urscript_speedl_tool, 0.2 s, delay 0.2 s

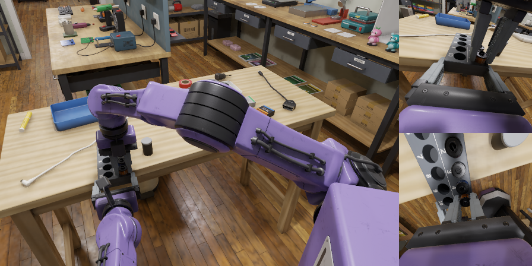R -212 530 569, 0 100 0, 95 0 31, 24. L -232 564 546, -30 21 93, 95 0 31, 88. Camera 575, 0 58 81, 100 0 0

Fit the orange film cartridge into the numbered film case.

speedl(in_tool([0.000, 0.000, -0.078, 0.00, 0.00, 0.00]), a=5) # right
rq_move(210) # right
speedl(in_tool([0.000, 0.000, 0.000, 0.00, 0.00, 0.00]), a=5) # left
rq_move(44) # left
